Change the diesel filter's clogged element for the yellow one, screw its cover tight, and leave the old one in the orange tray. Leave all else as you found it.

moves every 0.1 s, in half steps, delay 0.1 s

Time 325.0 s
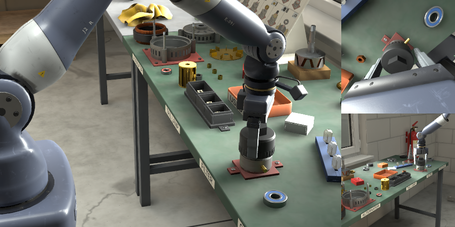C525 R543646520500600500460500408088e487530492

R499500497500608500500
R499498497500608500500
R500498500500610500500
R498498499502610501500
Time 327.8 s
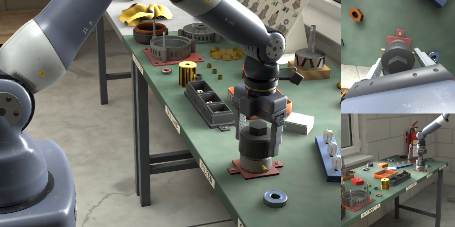C525 R543646520500600500564500423088e487530492

hold
hold
hold
hold
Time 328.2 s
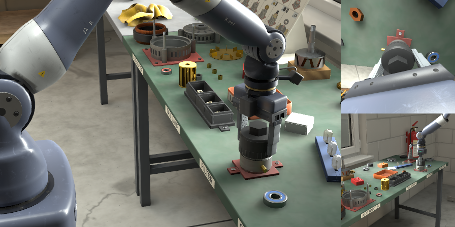C525 R543646520500600500564500423075e487530492

R498498499501492498500
R498498499501454498500
R498498499501414498500
R498498499501396498500
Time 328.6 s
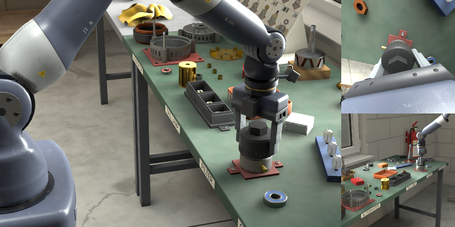C525 R543646520500600500580500441075e487530492

R498498499501390498500
R498498499501388498500
R498498499501388498500
R498498499501390498500
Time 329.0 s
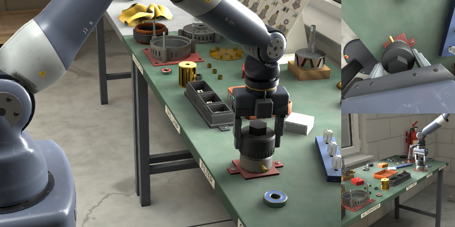C525 R543646520499600500600501509075e487530492

R497498498501390498500
R496498500501390498500
R496498500501388498500
R496498500501388498500
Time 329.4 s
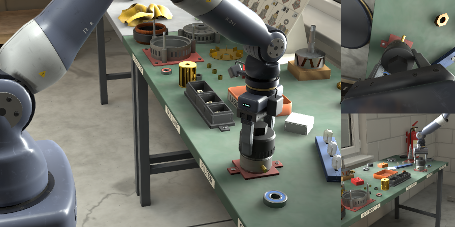C525 R543646520499600500561501579075e487531492

R497498498501390498500
R497498498501390498500
R497498498501390498500
R495498497501388498500
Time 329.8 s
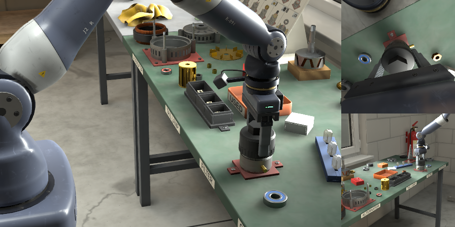C525 R543646521499600499483501598075e487531492

R495498497501388498500
R495498497500390500500
R495498497500390500500
R496498495500390500500
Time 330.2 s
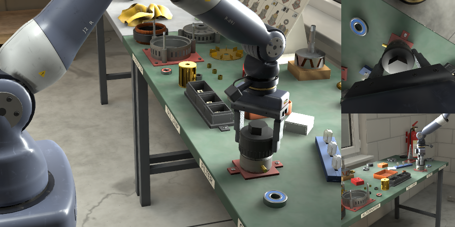C525 R543646521500600500410500544075e487530492

R496498495500390500500
R497498496500390500500
R497498496500388500500
R497498496500390500500
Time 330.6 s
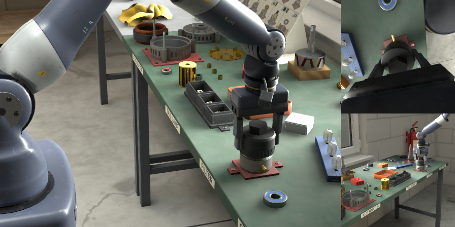C525 R543645521500600500404500473075e487530492

R497498496500392500500
R497498496501390498500
R497498496501390498500
R499498497499390497500
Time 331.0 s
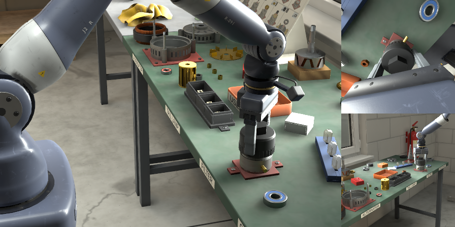C525 R543645521499600500465500406075e487530492

R499498497501398498500
R499498497501434498500
hold
hold
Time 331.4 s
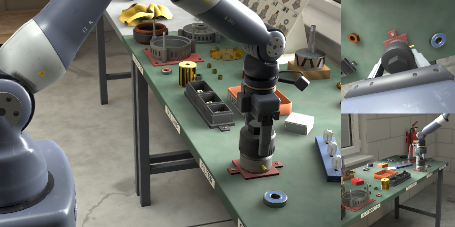C525 R543645521499600500524500403075e487530492

hold
R499498497501500498513
hold
hold
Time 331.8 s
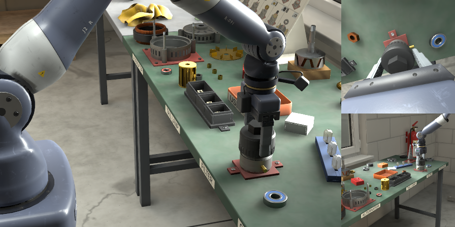C525 R543645520500600500524500403084e487530492

hold
R498498499500522500500
R498498499500564500500
R500498500500590500500
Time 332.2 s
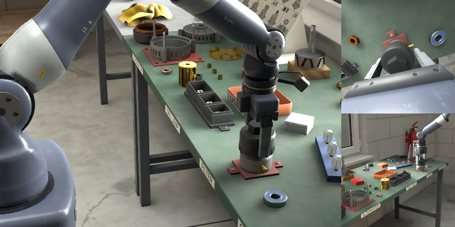C525 R543645520500600500511500401088e487530492

R498498499500598500500
R498498499502600501500
R498498499502602501500
R499498497500600500500
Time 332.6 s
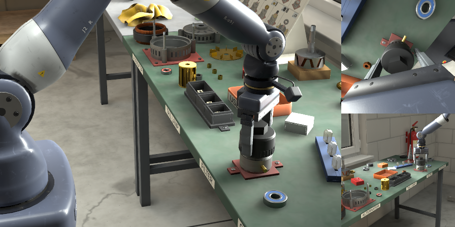C525 R543645521500600500440500420088e487530492

R499498497500600500500
R498498499500598500500
R498500499500600500500
R498500499502600501500
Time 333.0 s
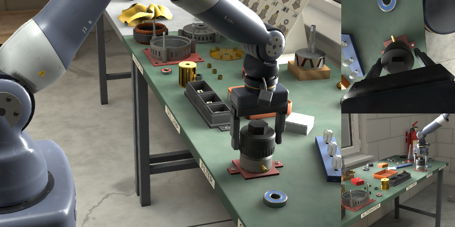C525 R543645520500600500402500483088e486530492

R498498499502600501500
R499498497500600500500
R499498497500600500500
R498498499502578501500
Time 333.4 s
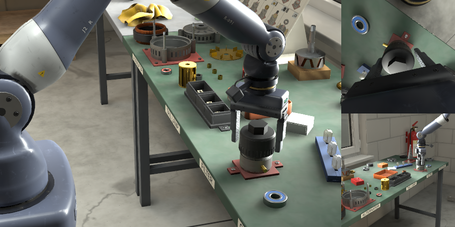C525 R543645520500600500417500556088e487530492

R498498499500538500500
R498498499500510500500
hold
hold
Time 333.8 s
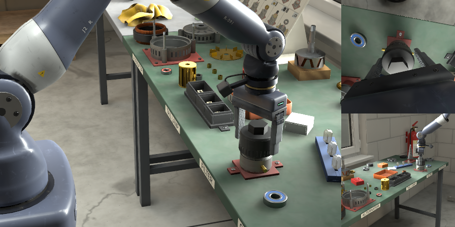C525 R543645521500600500434500575088e486530492

R499498497500500500472
hold
hold
hold
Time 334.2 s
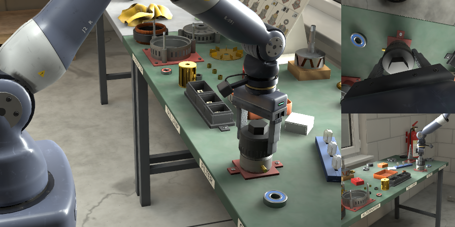C525 R543645520500600500434500575076e487530492

hold
hold
R498498499500476500500
R498498499500432500500
R498496499500402500500
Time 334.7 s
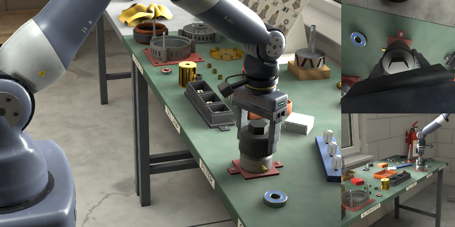C525 R543645520500600500429500570074e487530492

R498496499501392498500
R498494499501392498500
R498494499501392498500
R497494501501392498500
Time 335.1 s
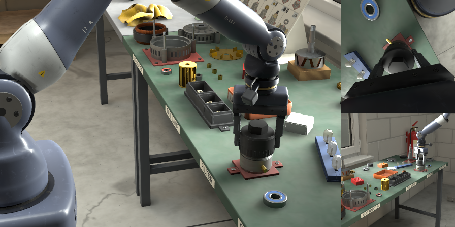C525 R543645520499600500400499500074e487530492

R497492501501390498500
R496492500501414498500
R497494498501460498500
hold
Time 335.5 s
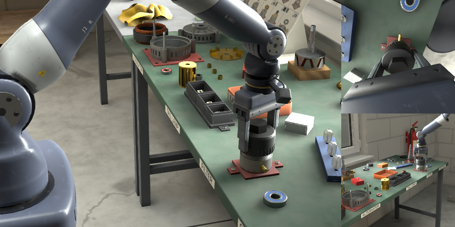C525 R543644520500600500423500436074e486529492

hold
hold
R498482499
R498464499
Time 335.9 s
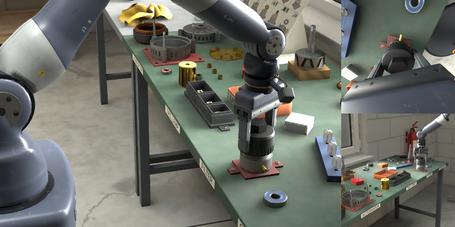C525 R543644520500600500429500429074e486529492

R498444503500498500500
R495436513500496500500
R483452543500490500500
R472478571500484500500
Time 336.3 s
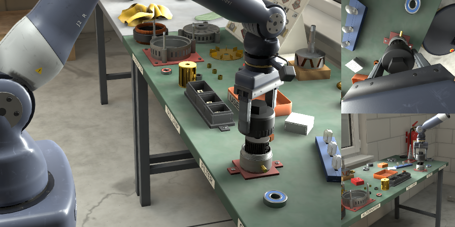C525 R542632523500600500431500428074e482525490

R469492588500482500500
R467502592500480500500
R468522585500480500500
R473542572502484501500
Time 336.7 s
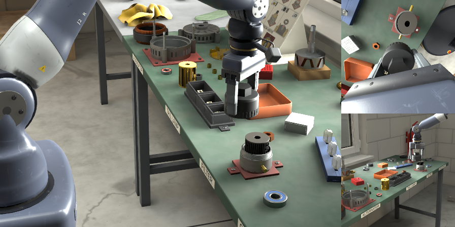C525 R536632542500600499442499418074e479527499

R483568543502490501500
R493586517
R498584503
R498566499501500498500
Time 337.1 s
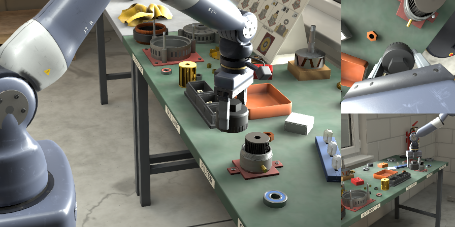C525 R533648551499600499447499415074e482536508

R499544497
R499528497
R499510497
hold
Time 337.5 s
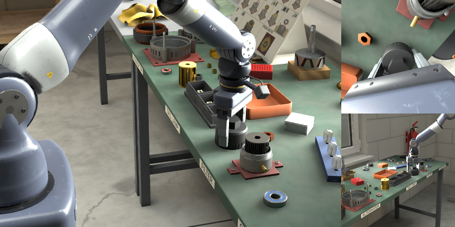C525 R533657551500600499448499415075e485542511

hold
R499498497
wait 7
R498498499500500500522
hold
hold
